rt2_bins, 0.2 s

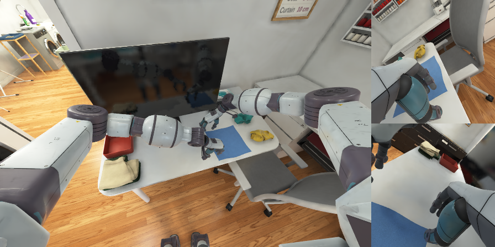R 687 -233 355, 0 2 -100, -10 100 2, 44, tips 21 26 154, 30 90 155, 6 90 155. L 474 -218 356, 2 -5 -100, -27 96 -5, 43, tips 22 -26 153, 30 -90 154, 6 -90 154. Base. Head -5 48. Camera 103 -7 1073, 67 -6 -74, -9 -100 0

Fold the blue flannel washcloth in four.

0 133 124 120 126 129 137 160 128 128 128 128 128 128 128 128 128 132 102 119 129 128 118 162 128 128 128 128 128 128 128 128 128 128 128 128 128 128
